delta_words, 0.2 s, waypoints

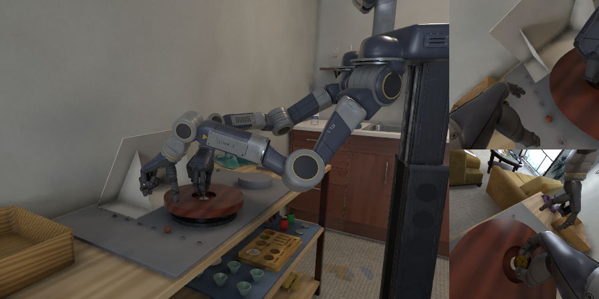R -66 357 1059, 0 100 0, -37 0 -93, 25, tips 15 26 124, 23 66 125, 6 66 125, -10 43 56, -22 41 51. L -178 318 894, 0 100 0, 85 0 -53, 92, tips 15 7 124, 24 -101 126, 6 -101 125, -10 -40 66, -22 -39 60. Base. Camera 455, 0 20 98, 100 -1 0

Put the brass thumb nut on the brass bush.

R right 1 down 2 close 15t500508498i499496499m500496499r500500500l500500500 L right 0 open 1t500500500i500500500m500500500r500499500l501500499 B500500500
